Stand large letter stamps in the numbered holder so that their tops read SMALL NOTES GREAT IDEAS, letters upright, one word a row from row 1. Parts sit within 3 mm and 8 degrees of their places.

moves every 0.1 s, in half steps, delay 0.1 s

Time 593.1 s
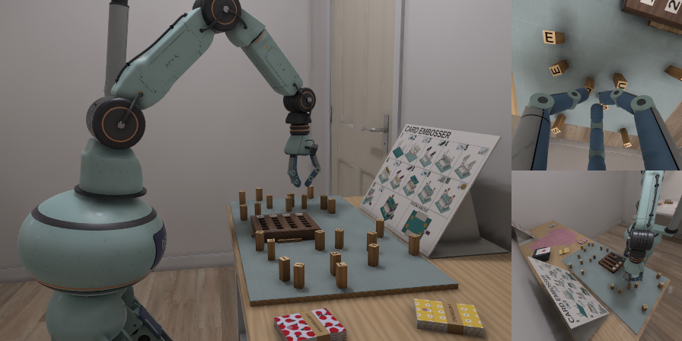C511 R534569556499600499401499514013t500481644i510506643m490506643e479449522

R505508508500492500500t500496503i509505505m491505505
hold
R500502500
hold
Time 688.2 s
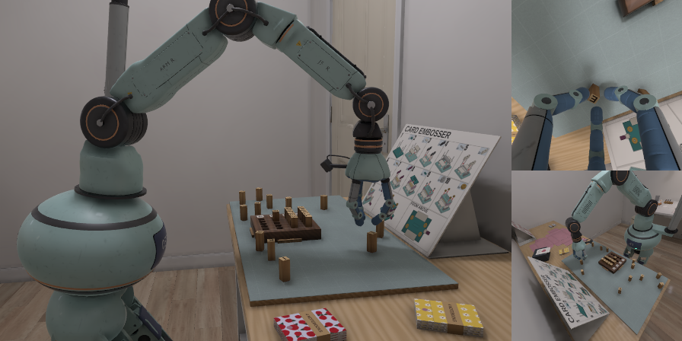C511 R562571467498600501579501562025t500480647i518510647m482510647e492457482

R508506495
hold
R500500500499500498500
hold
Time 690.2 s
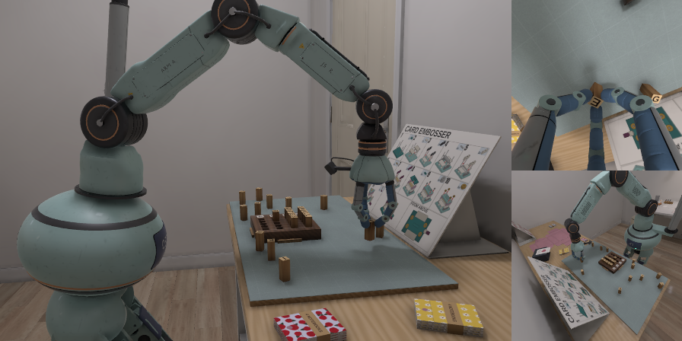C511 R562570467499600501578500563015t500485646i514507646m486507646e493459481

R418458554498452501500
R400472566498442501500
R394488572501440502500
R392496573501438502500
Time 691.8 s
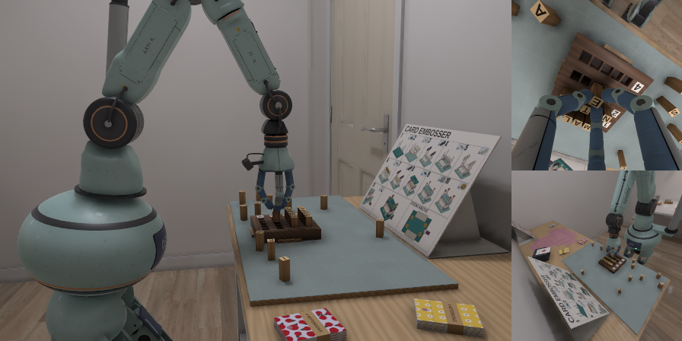C511 R512570501498600500489500599015t500485646i514508646m486508646e467434497

hold
R500500500501498497500
R500502500501496494500
R498506501
R498510501501498497500
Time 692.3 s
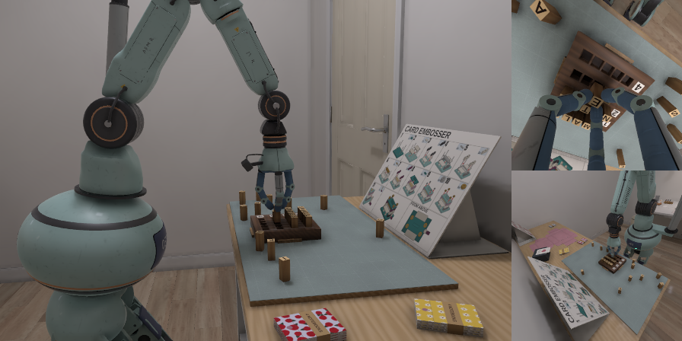C511 R512570501501600500487500599015t500485646i514508646m486508646e466434497

R500510500
R502510499
R500510500
R500512500
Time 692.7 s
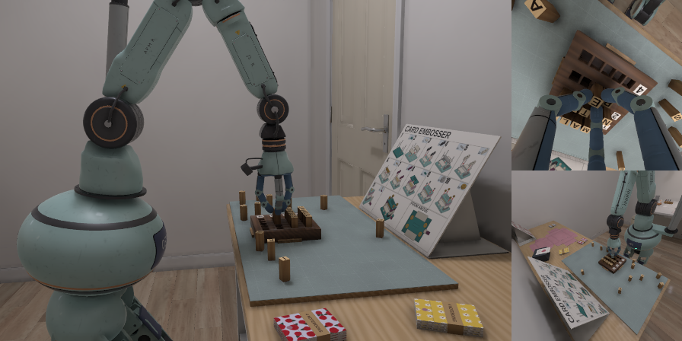C511 R512573501502600500487500599015t500485646i514508646m486508646e468434497

R500512500
R500510500
R500508500
hold
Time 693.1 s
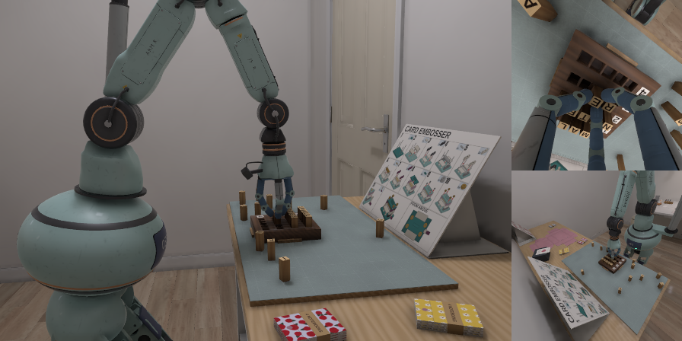C511 R512575501502600500487500599015t500485646i514508646m486508646e470436498

Rt500504498i494497498m507498497
hold
hold
hold
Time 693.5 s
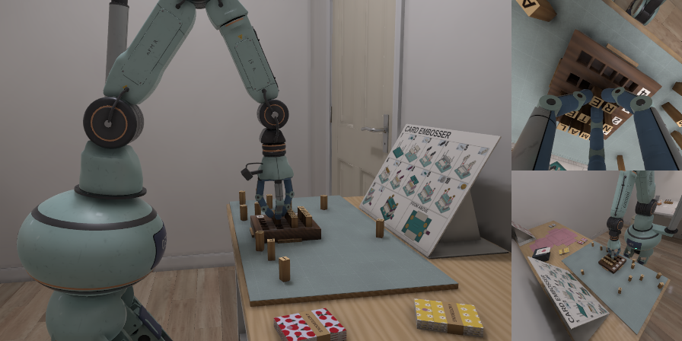C511 R512575501502600500487500599015t500485646i514508647m486508646e470436498

Rt500502499i497499499m503499499
R497498499t500499500i500500499m500499500
R497492499t500498500i502501500m498501500
R500484500t500496500i503502500m497502500
R508476497500502500500
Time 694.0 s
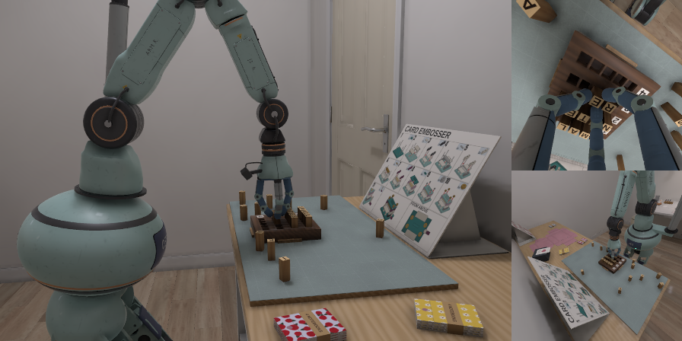C511 R512575501502600500487500599018t500484646i515509647m485508647e469435498

R519472497500506500500i502501500
R548480491501516502500t500499500
R579490486501524502500t500499500
R602498482499530503500
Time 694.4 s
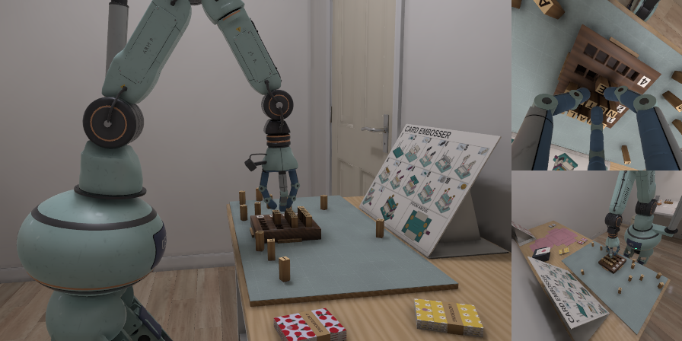C511 R517569500501600501493499600024t500481646i518510647m483510647e468435497

R616500478498536501500
R620500476500538500500
R621500478500538500500
R623502477500538500500
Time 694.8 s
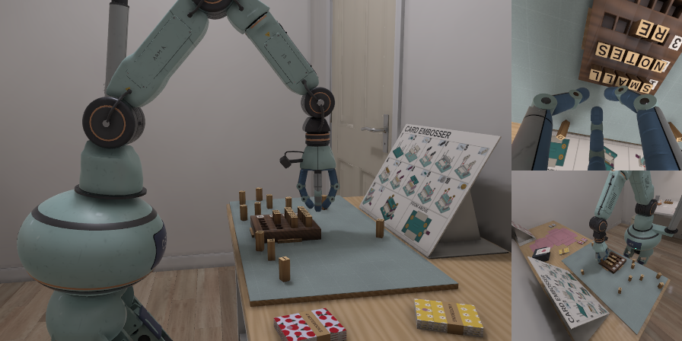C511 R541569496500600500518500598024t500480646i518510647m483510647e481444495

R621502478500536500500
R606504480499532498500
R589508484499528498500
R560510490501518497500
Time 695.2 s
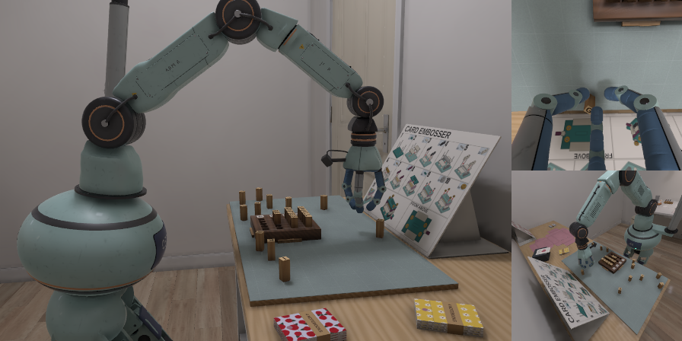C511 R567570490498600500544501590024t500480646i518510647m483510647e495460493

R530510495501508497500
R511504498
R503502501
hold
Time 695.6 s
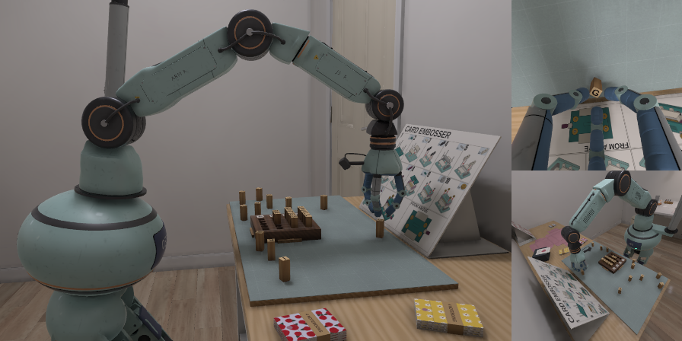C511 R575572489499600500552500585024t500480646i518510647m483510647e500467492

R500500500500500500500
hold
R500502500
R500512500
R500522500
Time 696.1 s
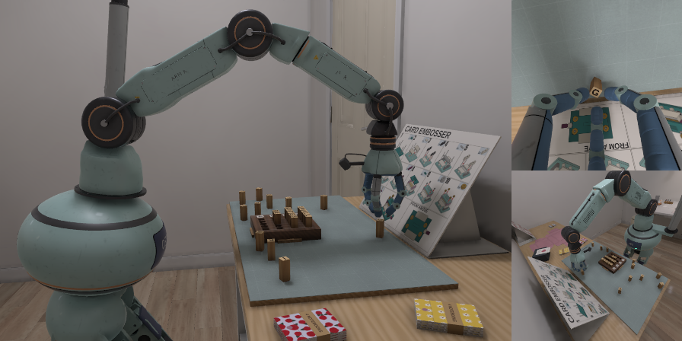C511 R575572489499600500552500585024t500480646i518510647m483510647e500468492

R499526498
R499524498t500504501i495497500m505497500
R500516500
R500508500t500505500i495497500
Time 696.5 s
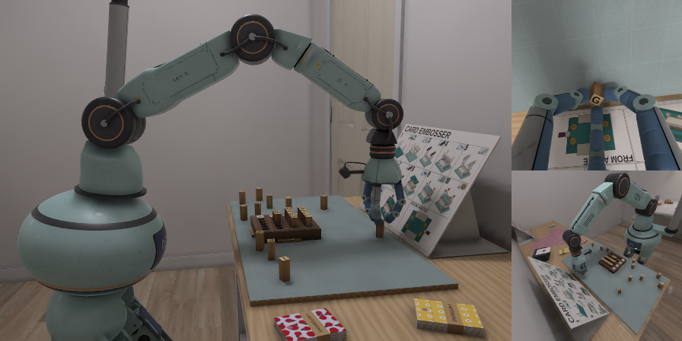C511 R575577489499600500552500585020t500482647i516509647m484509647e501470491

Rt500506499i498499499m501499499
R500502500t500503499i496498498m504498498
Rt500505498i492496496m508496496
R500498500t500503498
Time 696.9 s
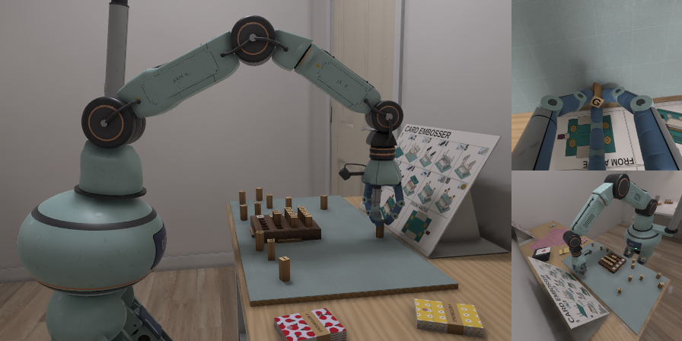C511 R575578489499600500552500585016t500485647i514508647m486508647e501471491

R500484500
R498468501500502500500m507497497
R489450505500512500500
R473440510500528500500
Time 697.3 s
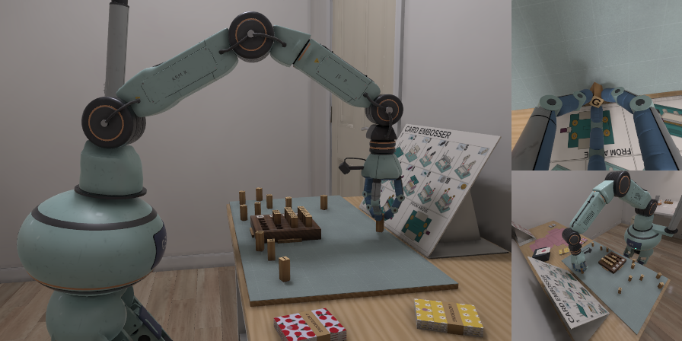C511 R575573489499600500554500584015t500485646i514508647m486508647e500469492

R447444517500558500500
R423458525500584500500
R409474532501600502500
R401486534501610502500
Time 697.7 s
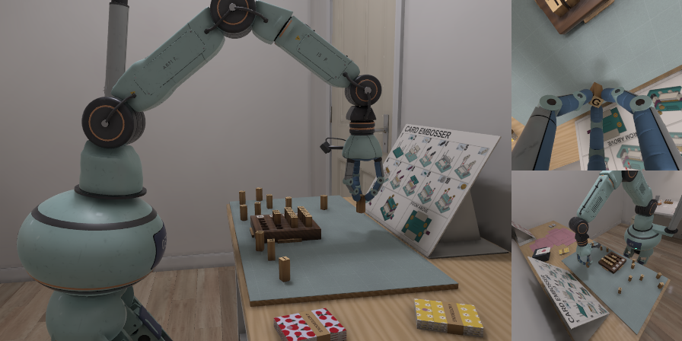C511 R562562493500600500588500548015t500485646i514508647m486508647e491454494

R401496534501612502500
R399498535501616502500
R399500535501614502500
R398500534501614502500
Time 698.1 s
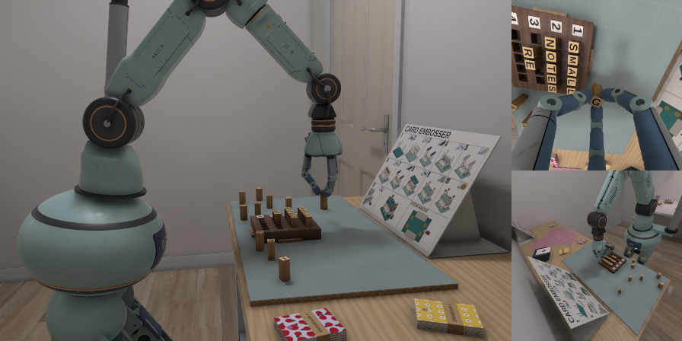C511 R540561501500600501594500465015t500485646i514508647m486508647e477441497

R401500534501612502500
R405500534499608503500
R417500529499596503500i492498497m507498497
R437502521501572502500
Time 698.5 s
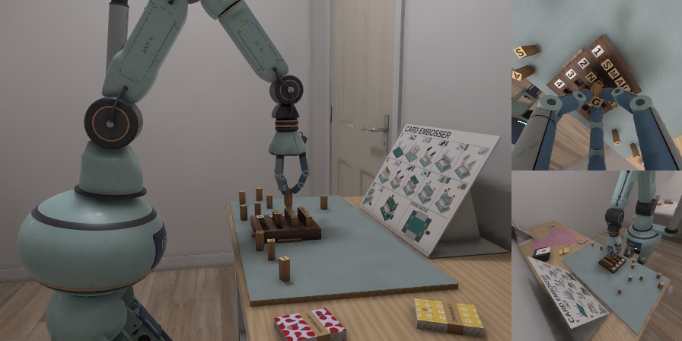C511 R518561509500600500538500408015t500485646i514508647m486508647e465433499

R465508513501542502500
R486516504501518502500
R497528502501506502500
R500538500
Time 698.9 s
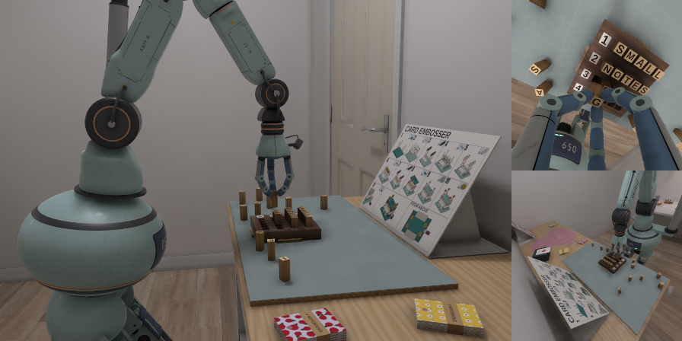C511 R511564511499600500511500401015t500485646i514508647m486508647e461431500

R500532500
R500520500
R500510500
hold
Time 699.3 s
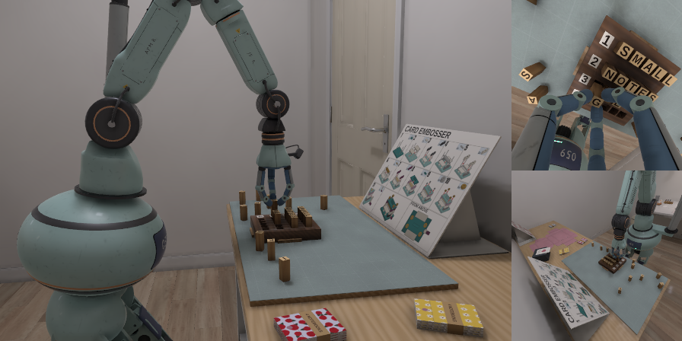C511 R511570511499600500511500401015t500485646i514508647m486508647e466434501

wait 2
R500500500499502498500
R501502502496502498500
R501504502494502499500
R501508502
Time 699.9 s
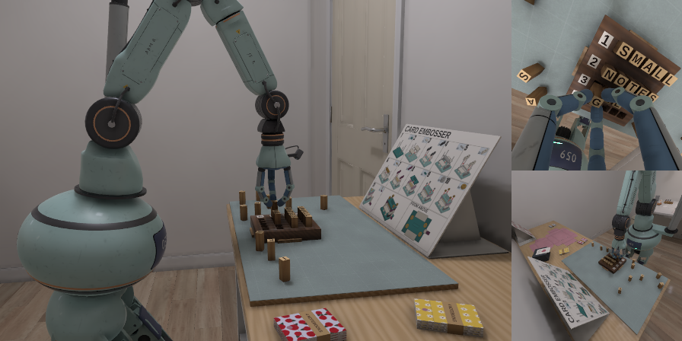C511 R511570511500600499510499401015t500485646i514508647m486508647e466434502

R500510500
R500510500
R499512498
R500512500
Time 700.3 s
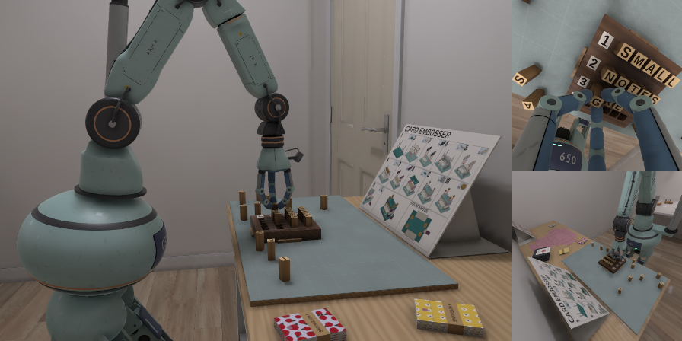C511 R511572512500600497510497401015t500485646i514508647m486508647e468435502

R500510500
R500510500
R500508500t500502499i491497496m508498497
R500504500
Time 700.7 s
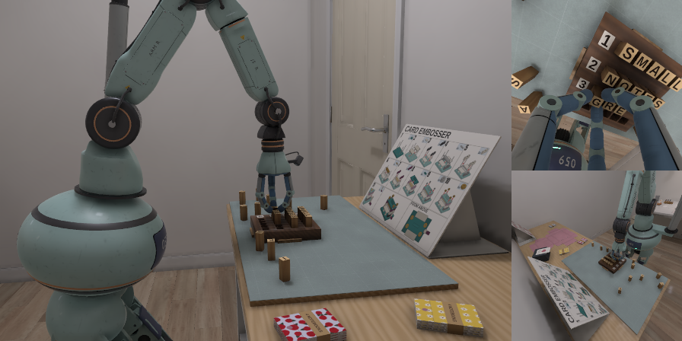C511 R511575511500600497510497401015t500485646i514508647m486508647e470436503

hold
hold
Rt500501499i496499498m504499498
R497500499t500501500i500500501m501500500
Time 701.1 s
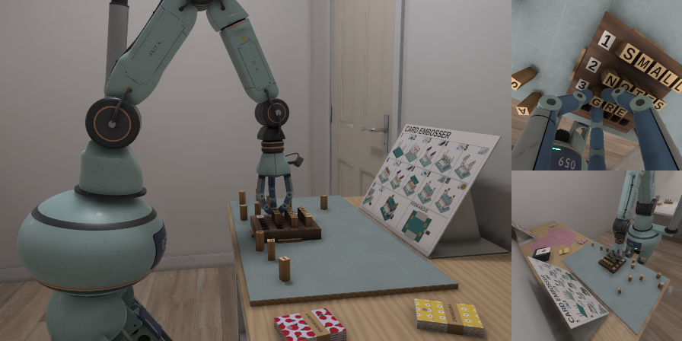C511 R511575511500600497510497401015t500485646i514508647m486508647e470436503

R497492499t500498500i502501500m498501500
R498482501t500496500i503502500m496502500
R496476505500498500500t500495500i503502499
R489474509500494500500t500497500
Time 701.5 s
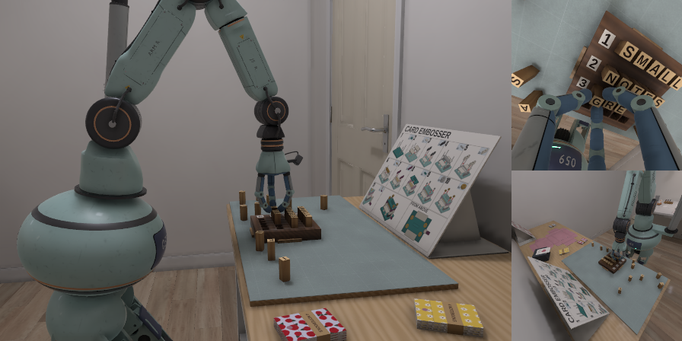C511 R511573511500600497510497401020t500483646i516509647m484509647e468435503

R473480524500484500500
R456490542501474502500
R442498554501466502500
R436500560503462501500
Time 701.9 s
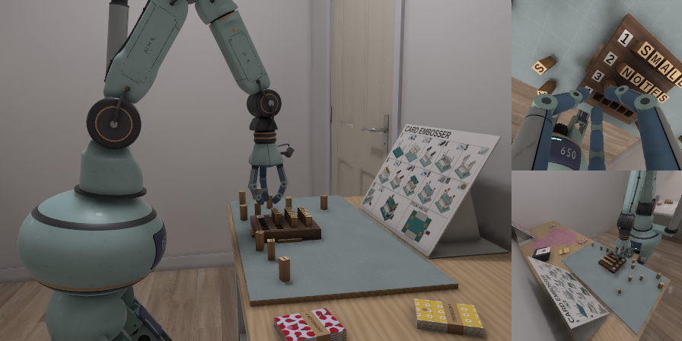C511 R505569517500600498521498402025t500480646i518510647m482510647e463432504

R438504556504464502500t500499500
R449508547504470502500i499500500
R467512530503482501500
R484510515501490502500
